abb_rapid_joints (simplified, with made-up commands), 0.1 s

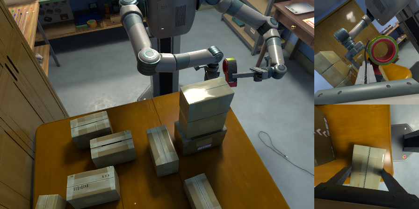R joints 84 3 -98 100 -97 83 21, 486 105 108, 0 0 -100, -97 23 0, 104. L joints 28 60 -45 90 -25 79 -133, 478 259 179, -17 -99 -1, -84 15 -52, 3. Torso joints 708. Base. Camera 1307 -359 1085, -63 12 -77, 24 97 -4
T_ROB_R: MoveAbsJ [84.4,3.1,-98.4,100.4,-97.3,82.6,21.2], v10, fine, tool0;
T_ROB_R: g_MoveTo 103.6;
T_ROB_L: MoveAbsJ [28.4,60.0,-44.8,89.5,-25.2,79.0,-133.4], v10, fine, tool0;
T_ROB_L: g_MoveTo 3.3;
Set_torso [708.2];
Set_base [0.0,0.0,0.0];

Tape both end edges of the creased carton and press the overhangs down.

T_ROB_R: MoveAbsJ [84.4,3.0,-98.3,100.3,-97.3,82.5,21.6], v20, fine, tool0;
T_ROB_R: g_MoveTo 100.9;
T_ROB_L: MoveAbsJ [30.4,57.6,-45.0,86.7,-25.7,80.0,-132.4], v150, fine, tool0;
T_ROB_L: g_MoveTo 0.0;
Set_base [0.0,-0.2,0.0];
